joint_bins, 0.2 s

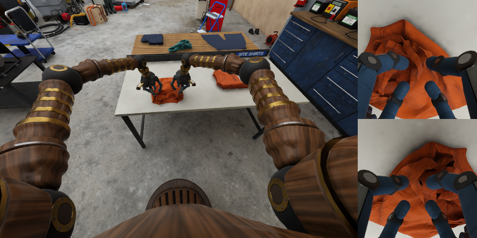R joints 19 88 -108 60 99 -58 -51, 897 -76 76, 17 18 -97, -3 98 17, 45, tips 0 -32 179, 32 0 179, 0 32 179, -32 0 179. L joints 24 89 -110 63 101 -59 -50, 888 127 77, 14 -17 -98, -4 98 -17, 45, tips 0 32 179, 32 0 179, 0 -33 179, -32 0 179. Torso joints 347. Base. Head -5 55. Camera 111 -6 761, 57 -5 -82, -9 -100 0

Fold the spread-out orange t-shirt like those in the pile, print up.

126 124 128 123 126 130 126 59 128 128 128 128 128 128 128 128 128 128 128 128 125 125 125 123 129 132 126 59 128 128 128 128 128 128 128 128 128 128 128 128 129 128 128 128 128 128
